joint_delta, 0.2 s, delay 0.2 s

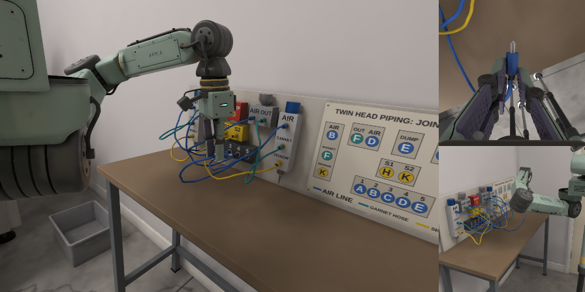R joints -62 103 59 132 -115 -98 -51, 550 -52 187, 12 -6 -99, -42 -91 0, 13. Torso joints 617. Base. Camera 166 -353 353, 76 58 -29, 63 -77 8

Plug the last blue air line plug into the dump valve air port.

R391547482388473465548487 B500500500
